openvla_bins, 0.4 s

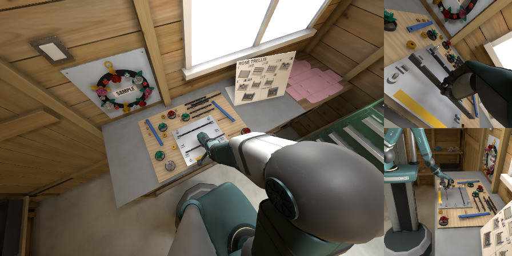R 65 88 731, 13 38 92, -44 -81 39, 0, tips 15 40 124, 24 53 125, 7 54 125. Base. Head 63 63. Camera 1585, 0 -46 -89

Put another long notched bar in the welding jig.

129 136 138 129 129 128 0 128 128 128 128 128 128 128 128 128 128 128 128 128 128
